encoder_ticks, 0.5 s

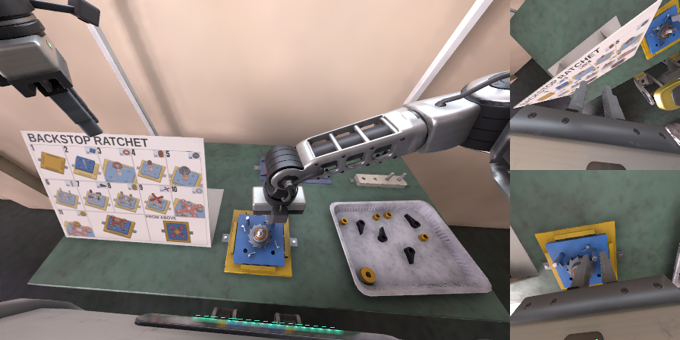R joints 90 19 -112 117 -100 71 95, 311 -33 72, -1 -1 -100, 8 -100 1, 19. L joints 137 69 -113 117 114 -102 0, 345 304 331, 0 0 -100, -73 -68 0, 30. Torso joints 473. Base. Head 4 50. Camera 117 5 502, 64 4 -77, 7 -100 0
3076,2263,771,3377,915,2851,3129,19,3609,2837,763,3376,3341,886,2043,30,473,0,0,2048,2092,2617

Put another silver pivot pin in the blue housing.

3136,2418,792,3414,975,2879,2990,19,3609,2836,763,3376,3341,886,2043,30,473,0,0,2048,2090,2617
